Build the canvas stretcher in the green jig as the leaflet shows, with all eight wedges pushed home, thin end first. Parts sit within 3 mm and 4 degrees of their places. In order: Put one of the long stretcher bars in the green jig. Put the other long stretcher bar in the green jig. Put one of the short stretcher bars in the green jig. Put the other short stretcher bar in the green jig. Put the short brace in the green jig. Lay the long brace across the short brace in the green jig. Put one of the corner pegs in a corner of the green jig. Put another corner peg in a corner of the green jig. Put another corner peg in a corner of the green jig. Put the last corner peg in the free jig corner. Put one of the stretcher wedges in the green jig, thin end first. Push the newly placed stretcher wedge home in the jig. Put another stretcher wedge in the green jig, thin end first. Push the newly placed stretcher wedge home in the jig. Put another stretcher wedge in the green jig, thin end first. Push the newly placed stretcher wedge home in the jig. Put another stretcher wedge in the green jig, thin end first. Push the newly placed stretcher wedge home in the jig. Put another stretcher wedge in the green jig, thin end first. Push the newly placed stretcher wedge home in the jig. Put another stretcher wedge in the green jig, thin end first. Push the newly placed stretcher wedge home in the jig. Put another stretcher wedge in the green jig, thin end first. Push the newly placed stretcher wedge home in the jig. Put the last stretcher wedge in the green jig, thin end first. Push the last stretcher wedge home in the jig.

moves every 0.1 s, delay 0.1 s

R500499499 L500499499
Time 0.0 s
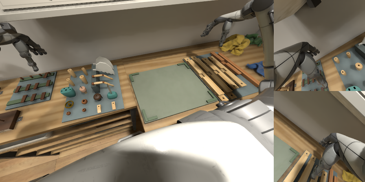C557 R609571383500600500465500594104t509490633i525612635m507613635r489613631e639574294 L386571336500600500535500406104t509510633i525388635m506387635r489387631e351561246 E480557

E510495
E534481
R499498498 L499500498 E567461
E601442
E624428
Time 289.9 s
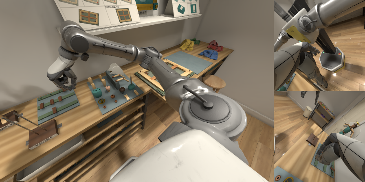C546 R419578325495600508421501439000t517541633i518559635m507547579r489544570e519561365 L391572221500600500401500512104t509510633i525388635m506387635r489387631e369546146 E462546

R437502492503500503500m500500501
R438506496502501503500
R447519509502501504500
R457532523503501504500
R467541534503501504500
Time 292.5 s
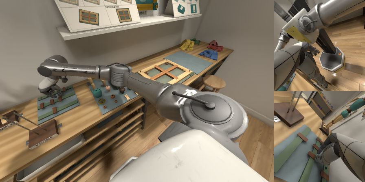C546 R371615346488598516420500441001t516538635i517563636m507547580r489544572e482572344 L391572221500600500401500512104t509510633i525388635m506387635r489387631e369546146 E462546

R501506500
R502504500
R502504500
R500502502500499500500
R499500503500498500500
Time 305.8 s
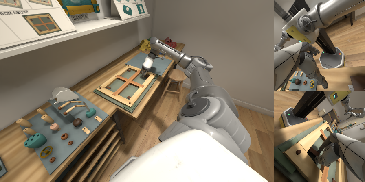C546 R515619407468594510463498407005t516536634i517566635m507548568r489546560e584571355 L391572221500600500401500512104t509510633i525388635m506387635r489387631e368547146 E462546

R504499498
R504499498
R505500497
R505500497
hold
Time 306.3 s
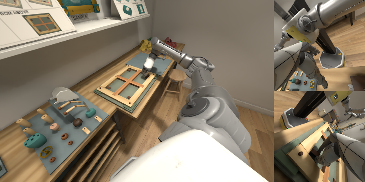C546 R517619407468594511463498407005t516536634i517566635m507548568r489546560e585571355 L391572221500600500401500512104t509510633i525388635m506387635r489387631e368547146 E462546

hold
hold
R501499499t501508498i501492498
Rt500499500i500499500
Ri500501500
hold
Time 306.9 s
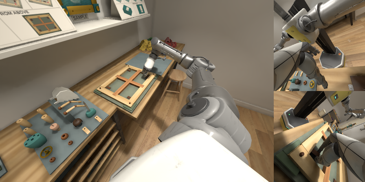C546 R518619407468594510463498407006t516535634i517567636m507548568r489546560e586571354 L391572221500600500401500512104t509510633i525388635m506387635r489387631e368547146 E462546

Rt500500499i500501500
Rt500499500
Rt500497500i500503500
hold
Rt500498500i500501500m500499503r500499503
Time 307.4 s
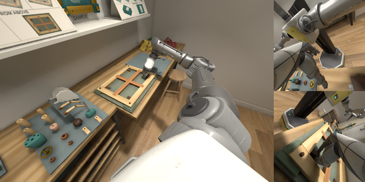C546 R518619407468594510463498407010t516533634i517569636m507548568r489546560e586571354 L391572221500600500401500512104t509510633i525388635m506387635r489387631e368547146 E462546

Rt500498500m500499505r500498504
R498499500r500499503
R494499501t500498500m500500502
R492499502
R491500503m500500501r500500501
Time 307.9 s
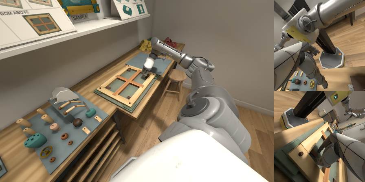C546 R517619407468594511463498407012t515531634i517570636m507547572r489545564e585571355 L391572221500600500401500512104t509510633i525388635m506387635r489387631e368547146 E462546

R491499501498501497500i499500500m500500502r500499504
R493498498495501491500i499501500m500500502r500499505
R495498495492501486500m500500502r500499505
R494499494492501484500m500500502
R494499494492501484500m500500502r500500502e472492512
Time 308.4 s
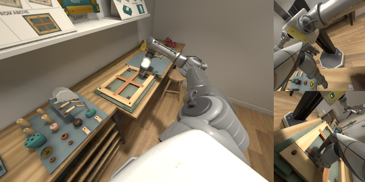C546 R513619407479598504462496408013t515530634i516571636m507547574r489544569e577571358 L391572221500600500401500512104t509510633i525388635m506387635r489387631e368547146 E462546

R494499494492501484500m500500502e471489512
R495499495492501484500m500500502e471486511
R495499494492501484500m500500502e469488511
R497499495493501488500m500500502e475492507
R499499497497501494500m499500502
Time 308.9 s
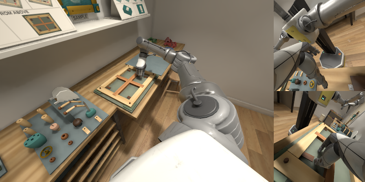C546 R511619404508599490459494409013t515530634i516572636m507547577r489544571e563566364 L391572221500600500401500512104t509510633i525388635m506387635r489387631e368546146 E462546

R500499499m499500502
hold
R501499499500500500500
R502499499499500501500
R504499500497500502500e495497502
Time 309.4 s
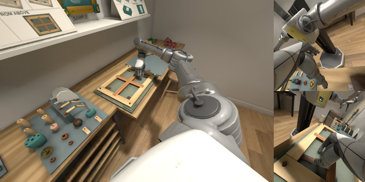C546 R511619403513598487458493410013t515530634i516572636m506546580r489544571e561565364 L391573221500600500401500512104t509510633i525388635m506387635r489387631e368547146 E462546

R506499500496500502500e494496502
R506498500e497495501
R506499500e498495501
R506499500e499495501
R506498500e499495501
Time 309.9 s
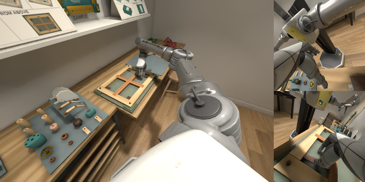C546 R513619403511598483458489410013t515530634i516572636m506546580r489544571e560562365 L391573221500600500401500512104t509510633i525388635m506387635r489387631e368547146 E462546

R507498499e502495500
R507498499e502496500
R505499498e501498500
Rt500501501
hold
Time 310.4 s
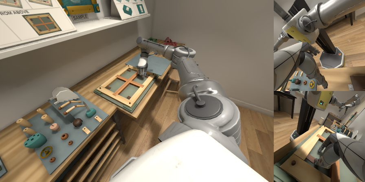C546 R516618403511598483458489410013t515530634i516572636m506546580r489544571e562560364 L391572221500600500401500511104t509510633i525388635m506387635r489387631e368546146 E462546

hold
hold
hold
R499499500t500500499i500501500
R497496502
R497489501
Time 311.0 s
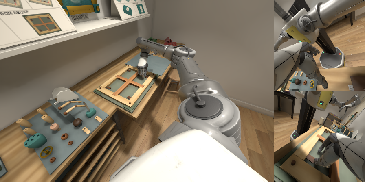C546 R516618404511598483458489410013t515530634i516572636m506547580r489544571e562560365 L391573221500600500401500512104t509510633i525388635m506387635r489387631e368547146 E462546

R498481500t500499500e497488501
R500470499500505499500e503479500
R501462499500511499500e509477499
R501458499500519499500e517476496
R502458500499524498500
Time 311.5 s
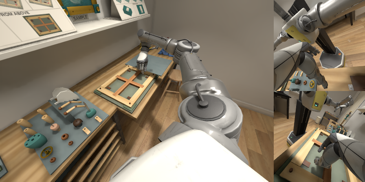C546 R515605404511598482448490415014t515529634i516573636m506547580r489544571e563552365 L391573221500600500401500512104t509510633i525388635m506387635r489387631e368547146 E462546

R501460500499524498500
R501466500499521499500
R501473499499517499500
R501479499499514500500
R501488499499508500500
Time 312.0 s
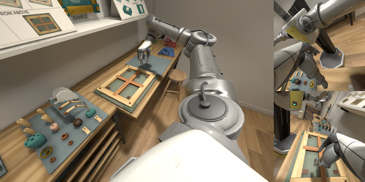C546 R515587404506597477420491440014t515529634i516573636m506547580r489544571e574542361 L391572221500600500401500512104t509510633i525388635m506387635r489387631e368547146 E462546

R501495499
R500499499500500500500
hold
R501499499
hold
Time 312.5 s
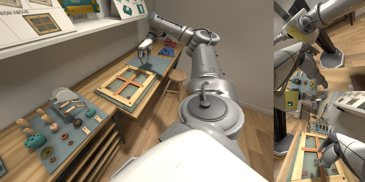C546 R515585404505597476418491444014t515529634i516573636m506547580r489544571e576541360 L391573221500600500401500512104t509510633i525388635m506387635r489387631e368547146 E462546

hold
B499502500
B497508500
B494517500
B491526501
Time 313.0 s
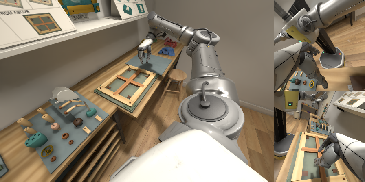C546 R515586404505597476418490444014t515529634i516573636m506547580r489544571e576541360 L391572220499600500401500512104t509510633i525388635m506387635r489387631e368546145 E462546

B487535501
B484543501
B481550501
B480555502
B478560502
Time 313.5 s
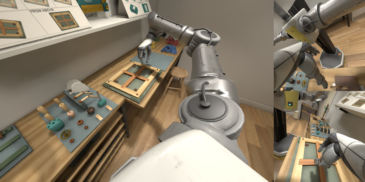C546 R515585404505597476418490444014t515529634i516573636m506547580r489544571e578541362 L391572220500600500401500512104t509510633i525388635m506387635r489387631e370547148 E462546

B477564502
B475566502
B475567502
B475567502
B476565502
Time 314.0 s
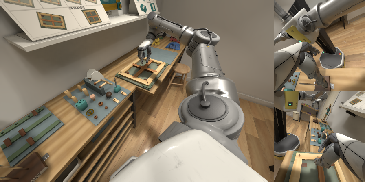C546 R515585404505597476418491444014t515529634i516573636m506547580r489544571e578541363 L391572221500600500401500512104t509510633i525388635m506387635r489387631e370547149 E462546

B477563502
B479559501
B481553501
B483546501
B485539501
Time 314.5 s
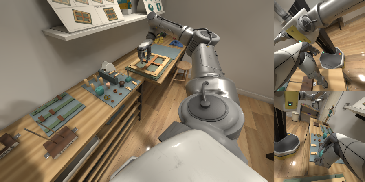C546 R515585404505597477418491444014t515529634i516573636m506547580r489544571e578541363 L391573221500600500401500512104t509510633i525388635m506387635r489387631e370547149 E462546

B488532501
B491523501
B495514501
hold
hold
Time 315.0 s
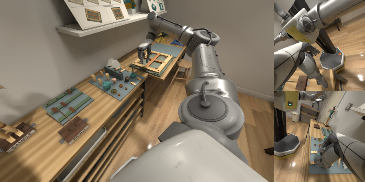C546 R515585405505597477418491444014t515529634i516573636m506547580r489544571e577541361 L391573221500600500401500512104t509510633i525388635m506387635r489387631e369547147 E462546

hold
hold
hold
hold
hold
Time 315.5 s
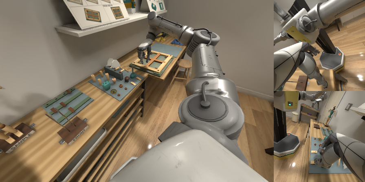C546 R515585404505597477418491444014t515529634i516573636m506547580r489544571e576541360 L391573221500600500401500512104t509510633i525388635m506387635r489387631e368547146 E462546

hold
R491499496500505500500
R480499492499510499500
R468499488499516499500
R458499485499521499500
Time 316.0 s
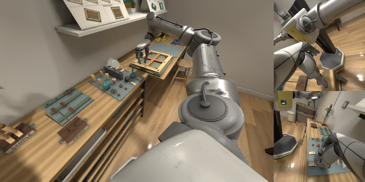C546 R509585402504597475413491452014t515529634i517573636m506547580r489544571e577541360 L391572221500600500401500512104t509510633i525388635m506387635r489387631e368547146 E462546

R449499481499526499500
R443499479498530499500e506492496
R440499478498531500500e501489498
R439499478498531500500e498491499
R440499478498532500500
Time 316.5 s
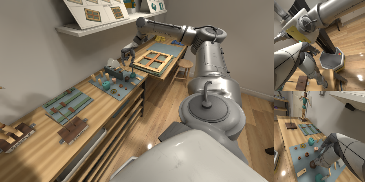C546 R481585393494596473400494499014t515529634i516573636m506547580r489544571e579537358 L391572221500600500401500512104t509510633i525388635m506387635r489387631e368546146 E462546

R439499478498532501500
R439499478499531501500
R439499477499531502500
R439499476498531502500
R439499475498531503500
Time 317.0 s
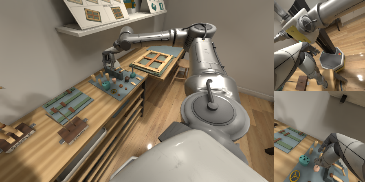C546 R449585382481595476415496553014t515529634i517573636m506547580r489544571e570534362 L391573221500600500401500512104t509510633i525388635m506387635r489387631e368547146 E462546

R439499477499531503500
R439499477499531502500
R439499477499531502500e423513505
R438499476499532503500e415508497
R439499477499532503500e413506489
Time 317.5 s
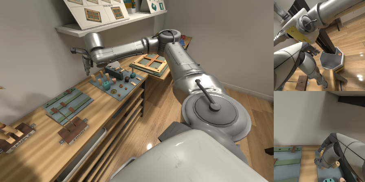C546 R417586371467594487455497589014t515529634i517573636m506547580r489544571e539542367 L391573221500600500401500512104t509510633i525388635m506387635r489387631e368547146 E462546

R439499477499532502500e409504479
R439500477500532502500e408503469
R442504477500532502500
R455517481501533503500
R471532486501534503500
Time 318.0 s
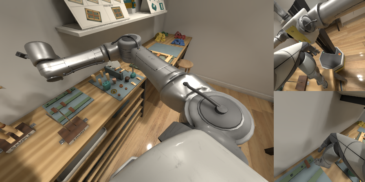C546 R386587360461592505510499599014t515529634i517573636m506547580r489544571e494543355 L391573221500600500401500512104t509510633i525388635m506387635r489387631e369546146 E462546

R487544493501532503500e453530463
R497547497501529503500e465530468
R501542498501522502500
R502536498501514501500
R502526499501507501500
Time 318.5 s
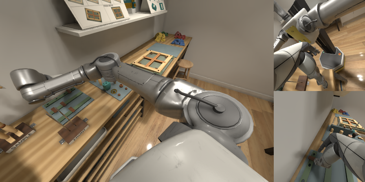C546 R380608358464590524556500583014t515529634i517573636m506547580r489544571e472557338 L391573221500600500401500512104t509510633i525388635m506387635r489387631e369546146 E462546

R502518499
R501508500
R501503500500500500500
hold
R502499499
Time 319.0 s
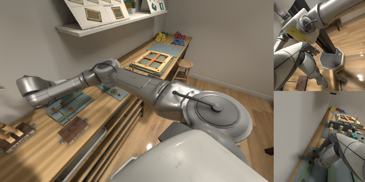C546 R380615358465590526559500580014t515529634i517573636m506547580r489544571e470563335 L391573221500600500401500512104t509510633i525388635m506387635r489387631e369546146 E462546

hold
R502499500
R502504502
R502509504
R501511503
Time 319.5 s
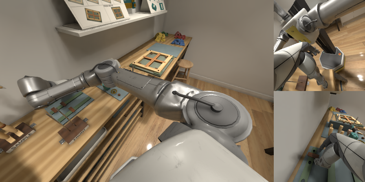C546 R381617359465590526559500581014t515529634i517573636m506547580r489544571e470563335 L391573221500600500401500512104t509510633i525388635m506387635r489387631e369546146 E462546

R501510501
R502507500
R502504500
R502502500
hold
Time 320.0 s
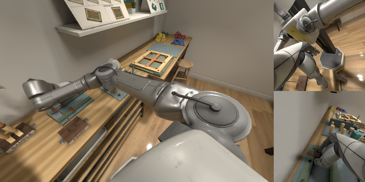C546 R381621359465590526559500581014t515529634i517573636m506547580r489544571e470566334 L391573221500600500401500512104t509510633i525388635m506387635r489387631e369546146 E462546

hold
Rt501503500i500496500
Rt501504500i500494500
Ri500494500
Rt501505500i501493500
Rt501505500i501494500
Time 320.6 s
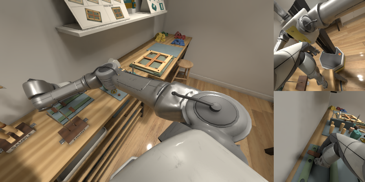C546 R380621359465590526559500581010t515531634i517567636m506547580r489544571e470567335 L391573221500600500401500512104t509510633i525388635m506387635r489387631e369546146 E462546

Rt501506500i501493500
Rt500506498i500495498
Rt501512496i501489495m500500498r500500498
Rt502519494i503484493m501500496r500500497
Rt502521494r500500497
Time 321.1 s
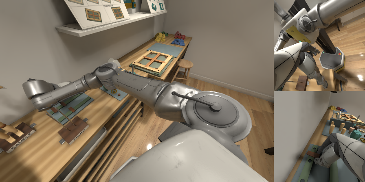C546 R380621359465590526559500581007t515531634i517562635m506547579r489544570e470567335 L391573221500600500401500512104t509510633i525388635m506387635r489387631e369546146 E462546

R502499501t502520494m500500497r500500497
R502497501t502519494m500500497r500500497
R501493500t502518494m500500497r500500497
R501489499t501513496i500489496m500500497r500501497e498492499
R501484499t501508498i500493498m500500497r500501497e498488500
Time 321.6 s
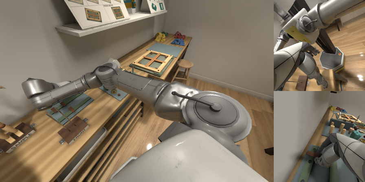C546 R380619359465590526559500581006t516533634i519562635m507547573r489544565e471566334 L391573221500600500401500511104t509510633i525388635m506387635r489387631e369546146 E462546

R502478500i500493498m500500497r500501497
R502468500500498500500m500501497r500501498
R501457500499495500500
R501450501499492499500e507471509
R502449500499490499500e509469510
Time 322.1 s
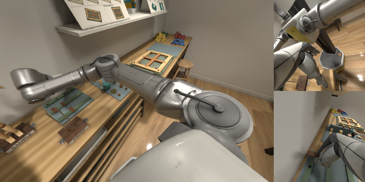C546 R380604359464590524555500583007t516532634i517563636m507548569r489545561e472558337 L391573221500600500401500511104t509510633i525388635m506387635r489387631e369546146 E462546

R502454500500490499500e509473510
R502463501500491499500e508479507
R501475501500494500500
R501488500
hold
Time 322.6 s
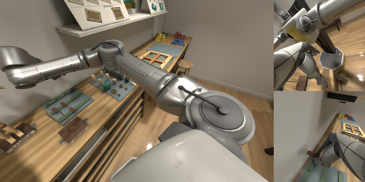C546 R380586359462591518543500591007t516532634i517563636m507548569r489546561e476545342 L391573221500600500401500512104t509510633i525388635m506387635r489387631e369547146 E462546

R502499500500500500500
hold
B499497502
B495490509
R502499500 B490478518
B485466527
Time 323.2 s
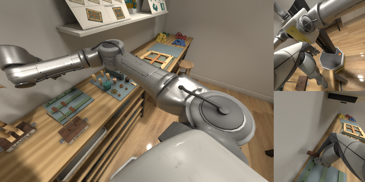C546 R381586360462591518542500591007t516532634i517563636m507548569r489546561e478545342 L392573221500600500401500512104t509510633i525388635m506387635r489387631e369547147 E462546

B481456535
B477448542
B475442547
B474440549
B475440549
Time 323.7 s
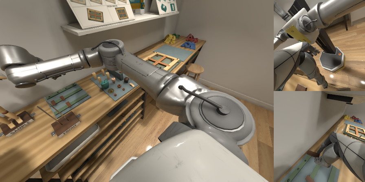C546 R381585360462591518542500591007t516532634i517563636m507548569r489546561e476545343 L392573221500600500401500512104t509510633i525388635m506387635r489387631e364547148 E462546

B475442547
B477446544
Rt500508498r500501500 B480454538
Rt500508498 B484463530
Rt500508498 B488474521
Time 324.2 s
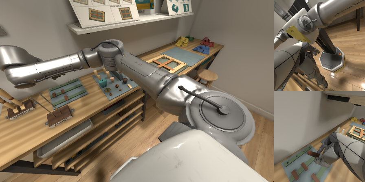C546 R380585360462591518542500591007t516532634i517563636m507548569r489546561e474545342 L391573221500600500401500512104t509510633i525388635m506387635r489387631e365547147 E462546

Rt500508498 B494486512
Rt500508498
Rt500508498
Rt500508498
Rt500508498
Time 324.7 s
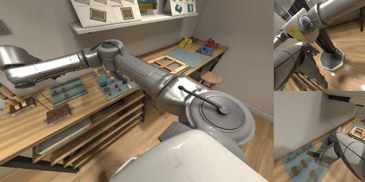C546 R380586359462591518542500591007t516532634i517563636m507548569r489546561e476545342 L391573221500600500401500512104t509510633i525388635m506387635r489387631e369547146 E462546

Rt500508498
Rt500508498
Rt500508498
Rt500508498
Rt500508498
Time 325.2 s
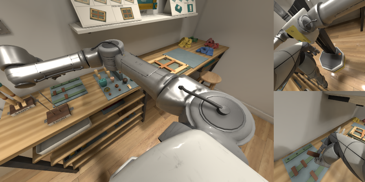C546 R380586360462591518542500591007t516532634i517563636m507548569r489546561e476545342 L391573221500600500401500512104t509510633i525388635m506387635r489387631e369547146 E462546

Rt500508498i502491497
R504499500t500508498
R511499503500498500500t499508498
R522499507500496500500t500508498
R535499511500494500500t500509498i501492498
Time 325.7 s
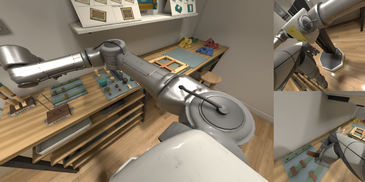C546 R383585360462591518541499591007t516532634i518563635m507548569r489546561e478545344 L391573221500600500401500512104t509510633i525388635m506387635r489387631e369547146 E462546

R546499515499493499500t500510498e545501531
R555499518499491499500t500511497i501489496r500500499e556499533
R560499520499490499500t500512497i501487495m500501499e565499532
R563500520499489498500t501514496i502486495e570500528
R564499521499489498500t501516495i503485494e573496522
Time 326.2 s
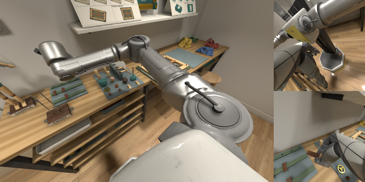C546 R408586369460591511527500596007t516532634i517563635m507549568r489546561e504546360 L391573221500600500401500511104t509510633i525388635m506387635r489387631e369547146 E462546

R564499521499489498500t501518495i503483494
R564499521499489499500t501518495
R563499520500489499500t501518495
R563499520500489498500t501517495e575491496
R563499521500489498500t501517495e577488490
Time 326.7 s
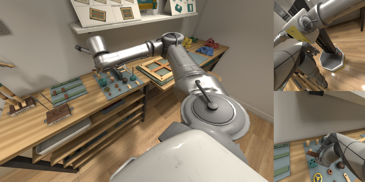C546 R441585379461592503507499600007t516533634i518563636m507549568r489546561e543544367 L391573221500600500401500511104t509510633i525388635m506387635r489387631e368547146 E462546

R563499520499489499500t501517495e575488483
R563499520499489499500t501517495e571487477
R563500520500489499500t501517495e566485471
R563498521500489499500t501517495e562480466
R562499520500489499500t501517495
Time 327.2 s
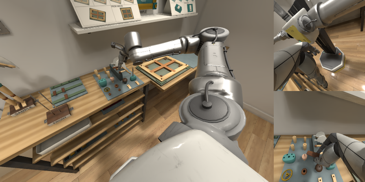C546 R473586390463593496487499599007t516533634i518563636m507549568r489546560e582537357 L391573221500600500401500511104t509510633i525388635m506387635r489387631e368547146 E462546

R562498520500490499500t501517495
R563499520500490499500t501517495
R562499520500489499500t501517495
R561499520500489499500t501517495
R562499520501489499500t501517495
